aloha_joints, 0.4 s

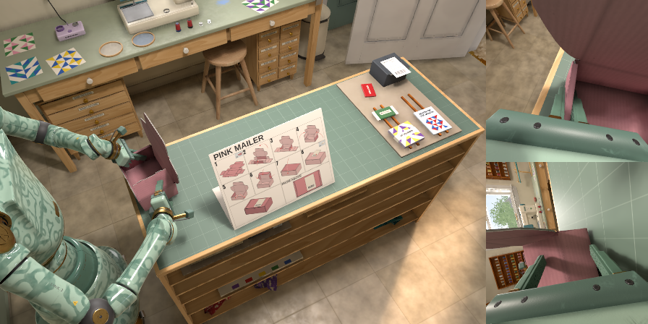R joints 39 43 -54 96 116 -42 29, 495 -90 83, 27 87 -41, 3 -44 -90, 84. L joints 24 26 -48 117 28 -102 89, 475 145 41, 66 5 -75, 9 -100 1, 9. Torso joints 348. Base. Camera 466 -852 1220, 24 54 -81, 89 -45 -4
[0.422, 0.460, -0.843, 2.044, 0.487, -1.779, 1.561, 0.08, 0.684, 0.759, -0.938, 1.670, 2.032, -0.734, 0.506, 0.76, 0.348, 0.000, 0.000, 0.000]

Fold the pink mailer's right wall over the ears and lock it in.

[0.422, 0.457, -0.842, 2.044, 0.487, -1.787, 1.563, 0.00, 0.906, 0.703, -1.223, 1.829, 1.257, -0.782, 1.278, 0.72, 0.347, 0.000, 0.000, 0.000]
